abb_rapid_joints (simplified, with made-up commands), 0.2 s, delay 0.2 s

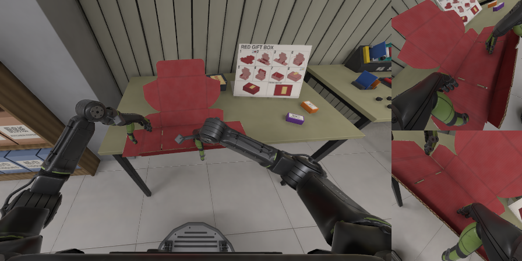R joints 49 21 -64 106 30 -89 52, 456 -13 803, -11 -3 -99, 96 27 -11, 96, tips 16 -8 123, 21 105 125, 4 110 124, -12 107 121, -28 103 103. L joints 31 40 -18 100 62 -82 -3, 497 240 846, -12 -13 -98, -86 51 4, 69, tips 15 -5 125, 21 -89 125, 4 -89 125, -12 -90 122, -28 -91 108. Torso joints 367. Base. Head 0 49. Camera 96 1 1333, 66 0 -75, 0 -100 0
T_ROB_R: MoveAbsJ [49.4,20.6,-63.9,106.2,30.2,-88.8,52.4], v10, fine, tool0;
T_ROB_R: g_MoveTo 96.0;
T_ROB_R: Set_thumb [15.7,-8.1,123.3];
T_ROB_R: Set_index [20.8,104.5,124.6];
T_ROB_R: Set_middle [3.9,110.2,124.3];
T_ROB_R: Set_ring [-12.5,107.0,121.4];
T_ROB_R: Set_little [-28.0,103.4,102.8];
T_ROB_L: MoveAbsJ [31.4,40.0,-17.8,99.5,62.4,-82.0,-3.3], v10, fine, tool0;
T_ROB_L: g_MoveTo 68.7;
T_ROB_L: Set_thumb [15.3,-5.2,124.7];
T_ROB_L: Set_index [21.4,-88.8,125.0];
T_ROB_L: Set_middle [3.9,-88.9,125.1];
T_ROB_L: Set_ring [-12.5,-89.9,121.6];
T_ROB_L: Set_little [-27.7,-91.4,108.3];
Set_torso [366.8];
Set_base [0.0,0.0,0.0];
Set_head [0.1,48.8];

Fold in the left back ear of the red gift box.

T_ROB_R: MoveAbsJ [49.1,20.1,-64.0,103.4,32.4,-88.7,51.2], v60, fine, tool0;
T_ROB_R: Set_thumb [15.5,-8.0,123.3];
T_ROB_R: Set_index [20.8,106.4,124.3];
T_ROB_R: Set_middle [4.9,114.3,125.3];
T_ROB_R: Set_ring [-12.5,107.3,121.9];
T_ROB_R: Set_little [-28.3,104.9,102.4];
T_ROB_L: MoveAbsJ [31.1,39.5,-13.2,94.8,55.8,-80.7,15.9], v150, fine, tool0;
T_ROB_L: g_MoveTo 68.8;
T_ROB_L: Set_thumb [15.0,-5.4,124.7];
T_ROB_L: Set_index [21.5,-88.7,125.1];
T_ROB_L: Set_middle [3.9,-88.0,125.2];
T_ROB_L: Set_ring [-12.5,-89.7,121.6];
T_ROB_L: Set_little [-27.6,-92.1,108.3];
Set_base [0.0,0.1,0.0];
Set_head [0.2,48.8];
